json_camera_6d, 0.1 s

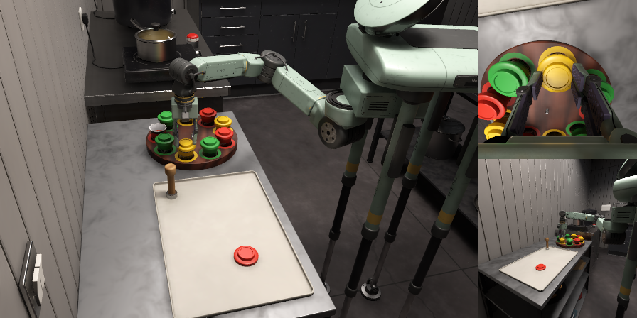R -181 -67 1411, -5 82 57, -99 4 -13, 45. Base. Camera 1657, 5 -82 -57
{"arm": {"position": [-0.181, -0.067, 1.411], "rotation": [0.129, 0.571, -0.811, -0.990, 0.036, -0.133], "gripper": 0.045}, "base": [0.000, 0.000, 0.000]}

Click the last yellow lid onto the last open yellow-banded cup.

{"arm": {"position": [-0.181, -0.062, 1.414], "rotation": [0.129, 0.571, -0.811, -0.991, 0.035, -0.133], "gripper": 0.039}, "base": [0.000, 0.000, 0.000]}
